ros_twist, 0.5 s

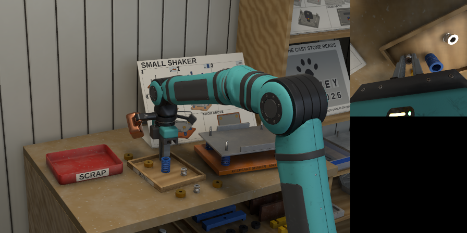R 778 -173 21, 0 0 -100, -92 39 0, 17. Camera -315 905 762, 65 -67 -36, -71 -71 3

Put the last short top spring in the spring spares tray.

twist: {linear: {x: -0.001, y: 0.001, z: 0.000}, angular: {x: 0.00, y: 0.00, z: 0.00}}
gripper: {position: 0.032}
